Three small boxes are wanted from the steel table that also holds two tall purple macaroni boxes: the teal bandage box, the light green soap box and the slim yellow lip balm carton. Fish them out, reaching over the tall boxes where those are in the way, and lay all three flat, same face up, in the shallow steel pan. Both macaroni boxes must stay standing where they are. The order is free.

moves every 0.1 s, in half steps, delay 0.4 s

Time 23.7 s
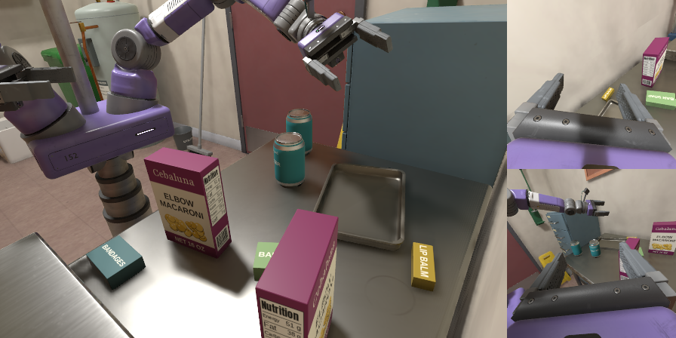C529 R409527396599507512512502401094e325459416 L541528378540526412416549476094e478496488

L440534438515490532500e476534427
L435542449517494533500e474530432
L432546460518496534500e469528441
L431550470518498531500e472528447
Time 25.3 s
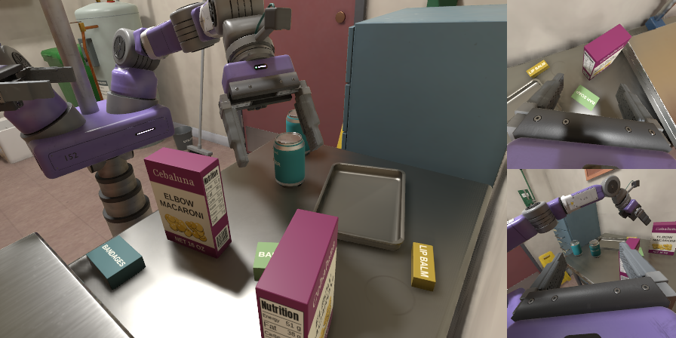C529 R409527396599507512512502401094e325459416 L503548343520574436405500470094e464515450

R500528500e499530502 L500528500e498534496
R500544500e500542500 L502546501e498546499
R500552500e504548493 L500550500500500500500e502548501
R500552500e504548490 L500552500e502548501
R500546500e501544496 L500546500e500544500
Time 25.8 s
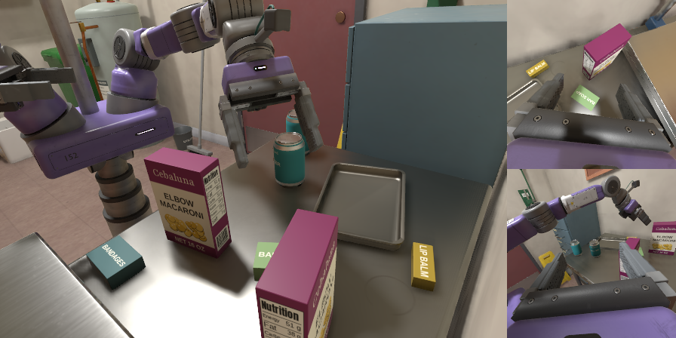C529 R409529396599507513512502401094e325462416 L503550343520574436405500470094e464519450

R500544500e501542498 L500544500e500542500
R500544500e501542498 L500542500e500542500
R500542500e500542500 L500542500e500542500
R500540500e499542502 L500540500e500542500
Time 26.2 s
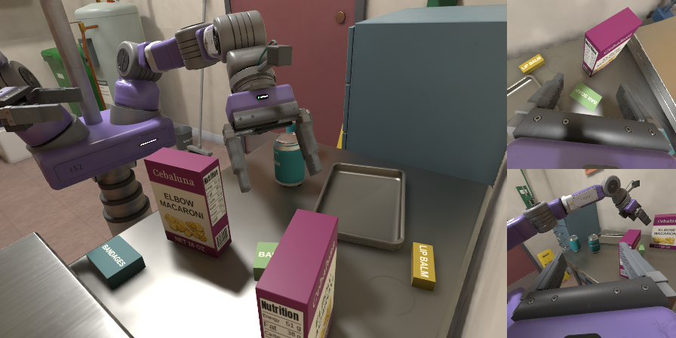C529 R409539396599507513512502401094e325469414 L503559343520574436405500470094e464526450

R500538500e497540503 L500538500e498540499
R500532500e496538510 L500532500e497536497
R500520500e495528515 L500520500e495526496
hold
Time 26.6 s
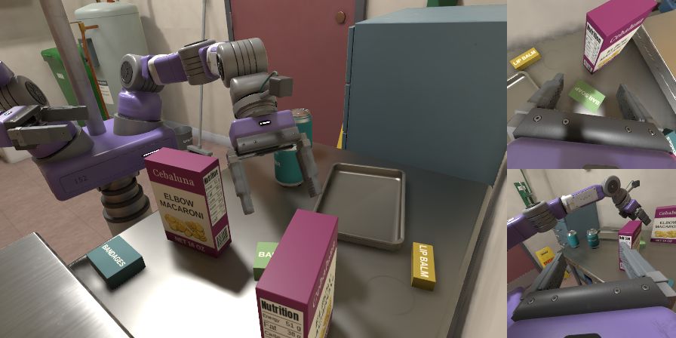C529 R409549396599507513512502401094e325481414 L503570343520574436405500470094e464538450

hold
hold
hold
L500502500
